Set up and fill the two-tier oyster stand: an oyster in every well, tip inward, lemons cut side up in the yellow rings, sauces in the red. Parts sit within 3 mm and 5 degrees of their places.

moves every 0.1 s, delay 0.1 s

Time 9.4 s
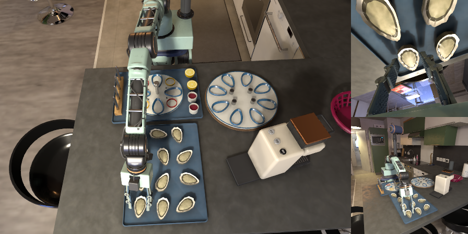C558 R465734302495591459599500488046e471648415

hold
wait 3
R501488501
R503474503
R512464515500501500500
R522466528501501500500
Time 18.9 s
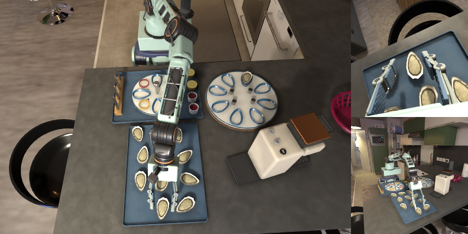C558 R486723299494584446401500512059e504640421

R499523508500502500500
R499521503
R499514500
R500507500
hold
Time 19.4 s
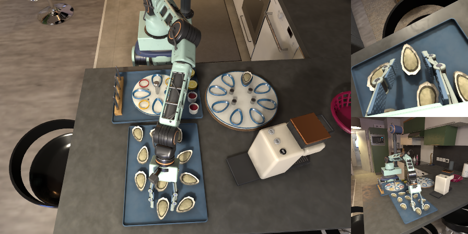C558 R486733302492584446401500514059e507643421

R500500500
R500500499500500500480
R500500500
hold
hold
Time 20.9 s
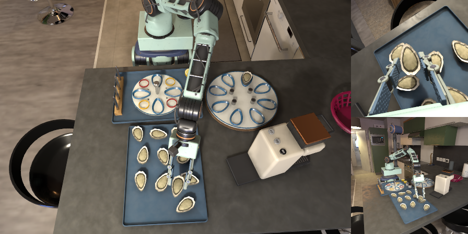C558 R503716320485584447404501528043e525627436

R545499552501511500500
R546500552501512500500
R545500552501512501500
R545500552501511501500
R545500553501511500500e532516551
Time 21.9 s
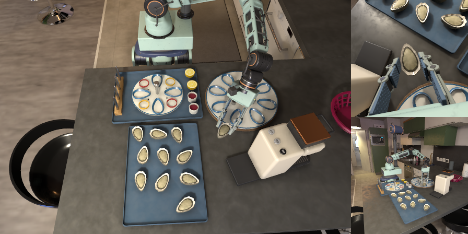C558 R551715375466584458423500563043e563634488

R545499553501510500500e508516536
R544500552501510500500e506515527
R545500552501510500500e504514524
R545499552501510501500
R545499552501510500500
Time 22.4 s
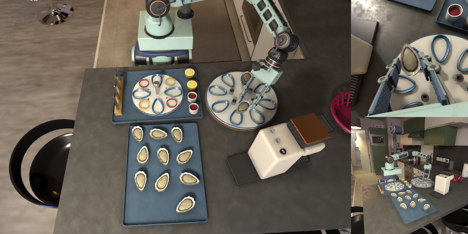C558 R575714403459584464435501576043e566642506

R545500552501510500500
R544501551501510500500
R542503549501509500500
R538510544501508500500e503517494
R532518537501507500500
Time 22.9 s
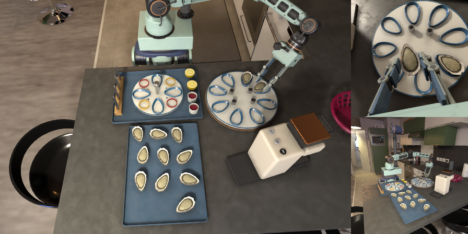C558 R598714430453584472450500586043e567647511

R521523524501505500500
R511523512501503499500
R504515504
hold
R500501500
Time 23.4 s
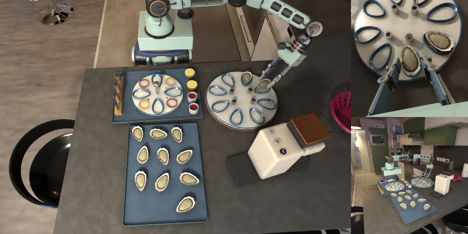C558 R606724439451584476456500590043e568655507

hold
R500501500
R500505500499500501500
R499511499499501501500
R499513499499501501500
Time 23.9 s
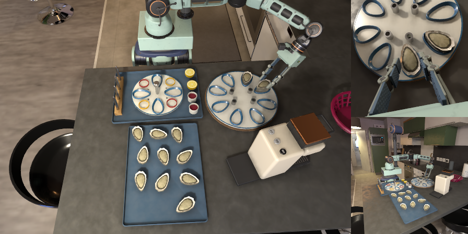C558 R606725439451584475456500590043e568656507

R500512499499501501500
R500507500
hold
hold
R500502500500500500512
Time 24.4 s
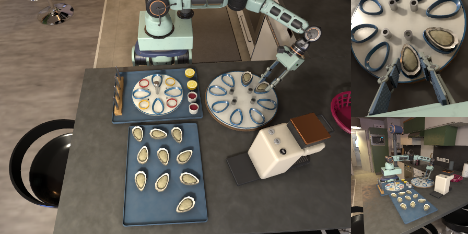C558 R606729439450583475457501590043e569659505

hold
hold
hold
hold
hold
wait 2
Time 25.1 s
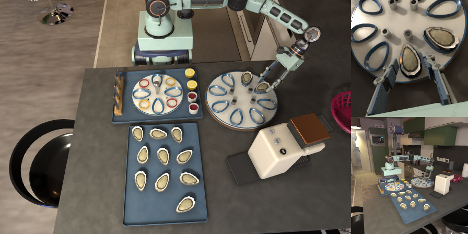C558 R606730439450583475457501590056e569659505

R499488498
R495477494500500500504
R484474482501498498500
R471480467502496497500e498481511
R462488457502494497500
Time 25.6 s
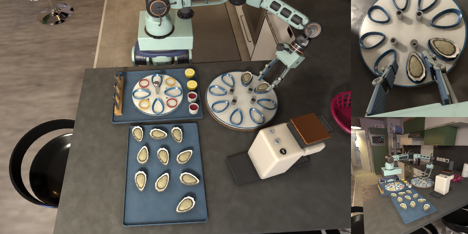C558 R601721434452584475455501589060e568653507

R458496452501493497500
R458500452501493497500
R457501452501493497500
R456501451501493497500
R456501453502493497500e497488477
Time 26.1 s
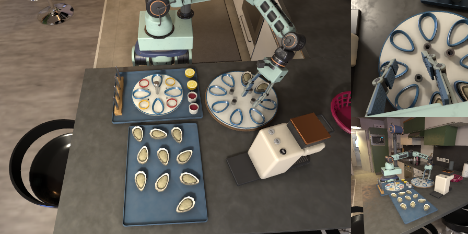C558 R578719408460588473444500583060e567644506

R455501453502493497500
R455501453501493497500
R455501452502493497500
R456501454502493497500
R454501453502493497500e485489456
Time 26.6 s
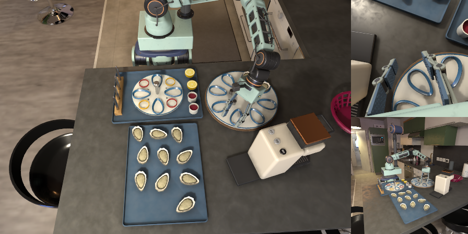C558 R554720383469591473434500575060e563636489

R454501455502493497500e483493455
R454501455502493498500e478492453
R454501455502493498500e474492452
R453500455502493497500e470495451
R452501455503493497500e466498451
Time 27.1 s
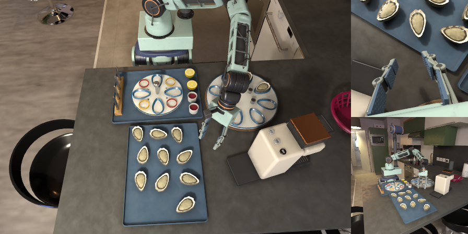C558 R532721361476594474426499567060e553631464

R452501456503492497500e463503452
R452501457502492497500e459505454
R451501458502493498500
R451500458503493498500
R453501460503493498500
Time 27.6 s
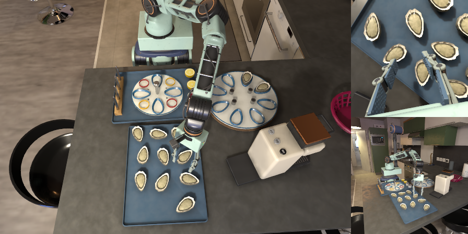C558 R503722335484596478417499555060e531633437

R457501464502494498500
R467501473501495498500
R478501482501497498500
R490500490500498499500
R497500496
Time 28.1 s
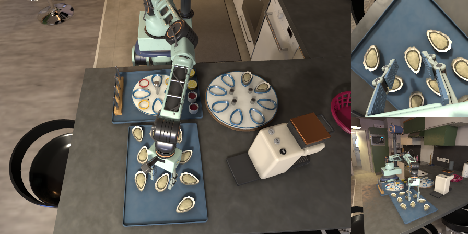C558 R485722321489598482412499548060e505644420

hold
hold
R499510504500501500500
R499521507
R500525506
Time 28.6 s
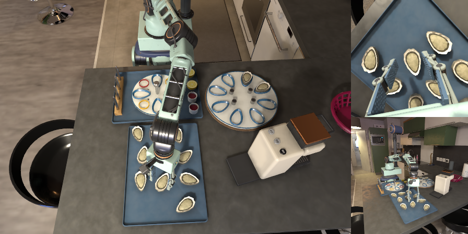C558 R484724320490598481412500547060e504644420

R500522502
R499514500
R500507500
hold
R500501500
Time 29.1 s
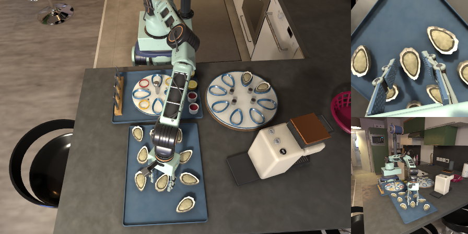C558 R484733322490598482412500548060e506647420

R500500500500500500480e503504500
Re502503499
hold
hold
hold
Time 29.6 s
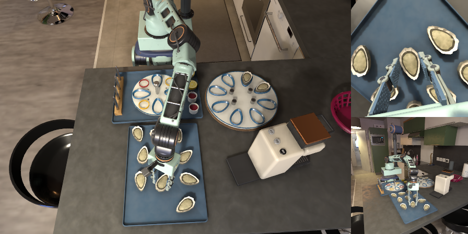C558 R484733322490598482412500548044e507648420

hold
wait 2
R500487501
R503474502500499500500
R516466510500493500500
R531467518500488500500
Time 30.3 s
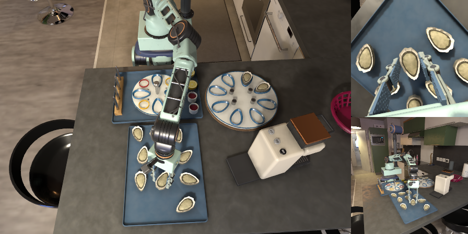C558 R485726322490598481411500546044e507644421

R546475527500483501500
R553487533501480501500e538471531
R555497535501478500500e535476532
R556500536501478500500
R556500537500478500500
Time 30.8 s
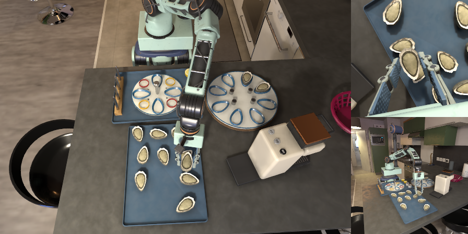C558 R511718338497598479401500512044e525627435

R556500537500478500500
R555501538501479500500
R555501539501479500500e517486529
R554500539501479500500
R554500540501479500500
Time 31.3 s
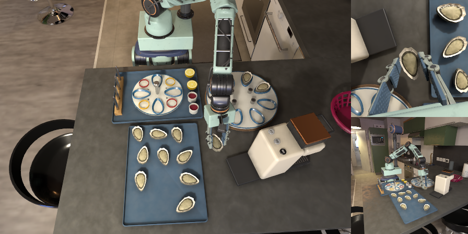C558 R538718357505598479403500476044e536615453

R552500540500479500500
R553501542500479500500
R553500543501479500500e510492525
R552500543501479500500e510495523
R551501543501479500500e508496521
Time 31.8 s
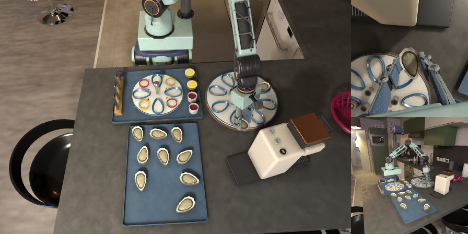C558 R570718381513598484423499437044e541609468

R550501544500479500500e507497520
R549501544500479499500e507498519
R547501543500480499500
R544504541501481500500
R538507537501483500500
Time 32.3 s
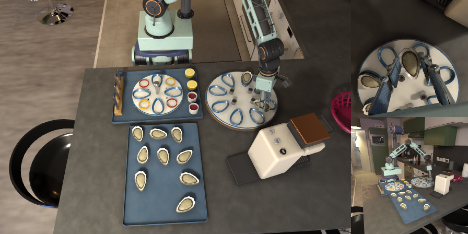C558 R596719405518598490452499412044e545608479

R527512526500488499500
R515514515500493499500
R506510507
hold
R500499500500500500500
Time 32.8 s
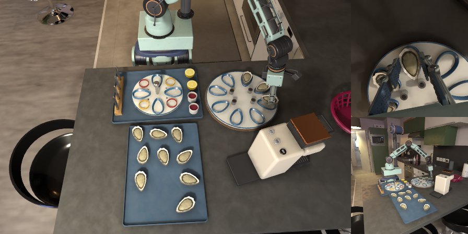C558 R607724415519598493467500406044e549610482

hold
R500501500
R499506499
R498511499500501500500
R499513500
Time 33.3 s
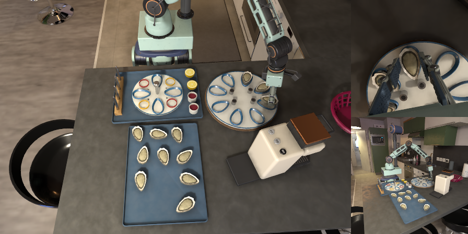C558 R606726415519598493467500406044e549611481

R499513501500501500500
hold
R500502500
R500501500
hold
R500501500500500500512
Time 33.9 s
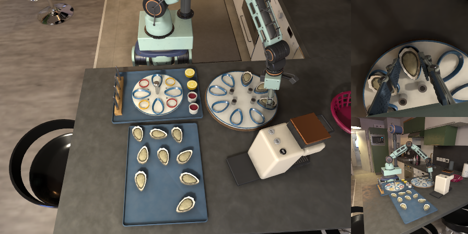C558 R606730415519598493466500406044e550613480

hold
hold
hold
hold
hold
R500489501
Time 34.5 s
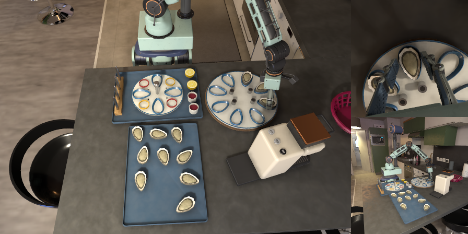C558 R606730415519598493466500406056e550613480

R500478504500497501504e496491508
R501475517501487503500e495489511
R501481531501478506500
R500489537501472508500
R498496537501469508500
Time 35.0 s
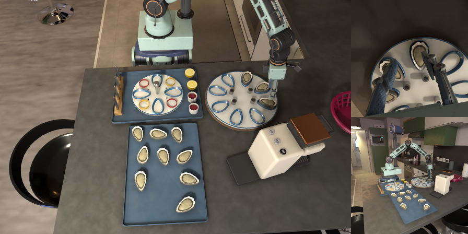C558 R606720424515599498488499401060e548608485

R497501532500469509500
R496502526499471508500
R498502518498476506500e504501510
R498501512498482505500
R500501506499491503500
